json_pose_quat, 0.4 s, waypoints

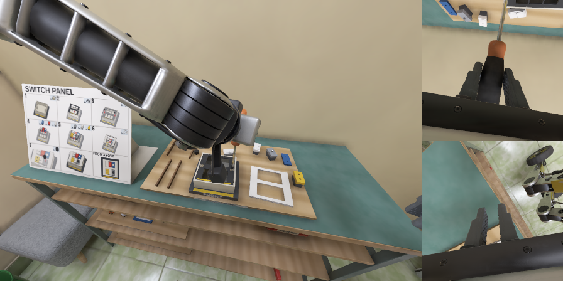R 305 -343 941, 0 1 -100, -94 35 0, 18. L 428 -2 1014, 78 -25 -57, 31 95 1, 32. Base. Camera 126 14 1207, 78 13 -61, 17 -99 0
{"right": {"position": [0.305, -0.343, 0.941], "rotation": [0.002, -0.569, 0.822, 0.002], "gripper": 0.018}, "left": {"position": [0.428, -0.002, 1.014], "rotation": [0.460, 0.142, 0.874, -0.069], "gripper": 0.032}, "base": [0.000, 0.000, 0.000]}

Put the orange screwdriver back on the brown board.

{"left": {"position": [0.457, -0.008, 1.036], "rotation": [0.415, 0.080, 0.906, -0.028], "gripper": 0.023}}
